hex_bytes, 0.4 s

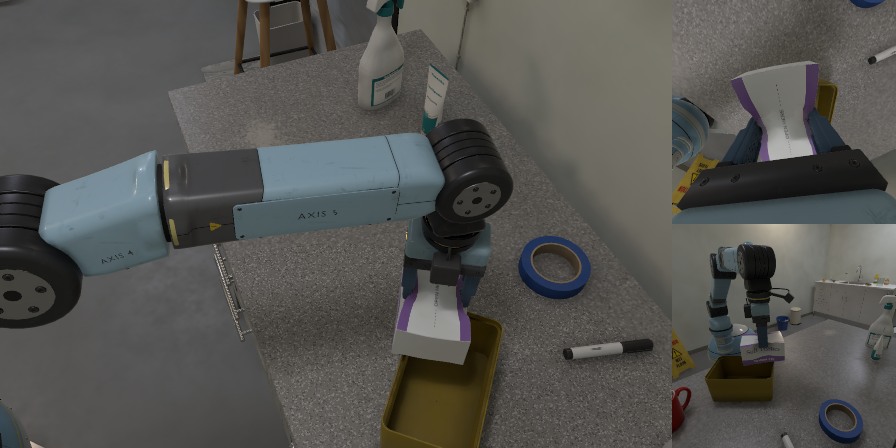R 128 688 449, 0 100 0, 99 0 -16, 64. Camera 868, 0 77 63, 100 1 0

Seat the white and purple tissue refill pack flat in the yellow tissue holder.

53990483E7E97FE9FE572
